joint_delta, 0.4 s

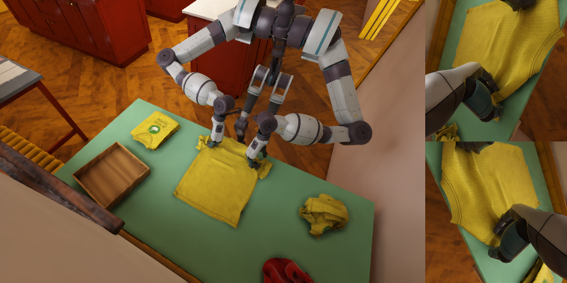R joints 82 42 -81 121 44 -93 42, 565 -121 34, -20 -44 -88, 84 38 -38, 41, tips 22 26 153, 29 88 154, 6 87 154. L joints 64 44 -60 122 37 -100 29, 566 172 34, -21 45 -87, -84 37 39, 41, tips 22 -26 153, 30 -86 154, 6 -87 154. Torso joints 485. Base. Camera 1180 193 974, -51 -26 -82, -48 88 2

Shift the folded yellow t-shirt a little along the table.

R507511492515504501508503t500500500i501504500m500503501 L495510503515501499504505t500501500i500494500m500497500 T499 B500500500
